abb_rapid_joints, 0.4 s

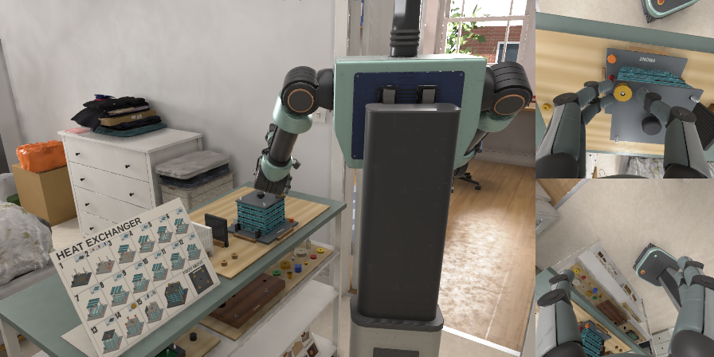R joints 36 -10 77 -9 -113 148, 583 -168 226, -1 0 -100, -83 -56 1, 126, tips 0 -80 143, 12 78 144, -12 79 144. L joints 19 19 88 19 -107 -23, 510 354 160, 0 0 -100, -92 39 0, 32, tips 0 25 146, 12 -24 147, -12 -24 147. Torso joints 917. Base. Camera -1007 158 759, 93 15 -33, 15 -99 -3
T_ROB_R: MoveAbsJ [35.7,-9.5,77.0,-8.6,-113.1,148.2], vmax, fine, tool0;
T_ROB_R: g_MoveTo 126.1;
T_ROB_R: Set_thumb [0.0,-79.9,142.7];
T_ROB_R: Set_index [11.5,78.5,143.9];
T_ROB_R: Set_middle [-11.5,78.8,143.9];
T_ROB_L: MoveAbsJ [19.0,18.8,88.3,18.6,-107.1,-23.4], vmax, fine, tool0;
T_ROB_L: g_MoveTo 32.1;
T_ROB_L: Set_thumb [0.0,25.1,145.7];
T_ROB_L: Set_index [11.5,-24.4,146.9];
T_ROB_L: Set_middle [-11.5,-23.7,147.1];
Set_torso [916.9];
Set_base [0.0,0.0,0.0];

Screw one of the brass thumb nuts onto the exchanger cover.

T_ROB_R: Set_thumb [0.0,-79.0,143.0];
T_ROB_R: Set_index [11.5,78.8,143.7];
T_ROB_R: Set_middle [-11.5,79.1,143.7];
T_ROB_L: MoveAbsJ [19.2,18.5,88.1,18.2,-107.3,28.4], vmax, fine, tool0;
T_ROB_L: g_MoveTo 31.9;
T_ROB_L: Set_thumb [0.0,25.5,145.4];
T_ROB_L: Set_index [11.5,-24.3,146.9];
T_ROB_L: Set_middle [-11.5,-24.3,147.1];
Set_base [0.0,0.1,0.0];
